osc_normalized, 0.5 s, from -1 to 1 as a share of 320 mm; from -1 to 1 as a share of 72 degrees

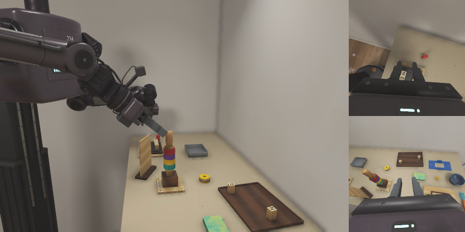R 495 -104 289, 61 42 -67, 57 -82 0, 27. L 218 502 134, -28 39 -88, 82 57 -1, 29. Base. Camera 689 -700 475, -24 94 -23, 97 25 0

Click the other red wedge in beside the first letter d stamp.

[0.002, 0.003, -0.001, 0.000, 0.000, 0.000, 0.51, 0.122, 0.233, -0.130, -0.002, -0.005, 0.102, 0.48, 0.000, 0.000, 0.000]
